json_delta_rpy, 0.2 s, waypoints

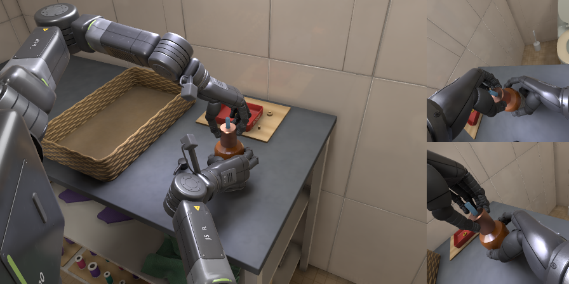R 421 318 893, 15 90 -42, 99 -16 0, 64, tips 16 8 124, 24 87 125, 6 88 125, -10 43 56, -22 42 51. L 421 318 969, 0 0 -100, -100 5 0, 32, tips 16 -23 124, 21 -70 125, 3 -71 126, -12 -65 122, -28 -67 109. Base. Camera 261 -326 1472, 15 77 -63, 97 -24 -7

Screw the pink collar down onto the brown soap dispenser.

{"right": {"position": {"x": -0.3, "y": 0.6, "z": -0.9}, "rotation": {"roll": 0.1, "pitch": 0.0, "yaw": 0.1}, "grip": 0.51, "thumb": {"thumb_x": 2.1, "thumb_y": 49.0, "thumb_z": -14.0}, "index": {"index_x": -3.0, "index_y": -24.9, "index_z": -3.8}, "middle": {"middle_x": -0.7, "middle_y": -25.8, "middle_z": -5.7}, "ring": {"ring_x": -0.2, "ring_y": 0.2, "ring_z": -0.4}, "little": {"little_x": 0.7, "little_y": -0.8, "little_z": -0.3}}, "left": {"position": {"x": 0.2, "y": 0.4, "z": 0.2}, "rotation": {"roll": 0.0, "pitch": 0.1, "yaw": -21.6}, "grip": 0.18, "thumb": {"thumb_x": 0.7, "thumb_y": -20.7, "thumb_z": -5.9}, "index": {"index_x": -0.4, "index_y": 11.2, "index_z": -2.6}, "middle": {"middle_x": 0.5, "middle_y": 6.8, "middle_z": -1.9}, "ring": {"ring_x": 0.0, "ring_y": -0.7, "ring_z": 0.0}, "little": {"little_x": 0.2, "little_y": -0.7, "little_z": 0.0}}, "base": {"forward": -0.1, "left": 0.0, "turn_left": 0.0}}
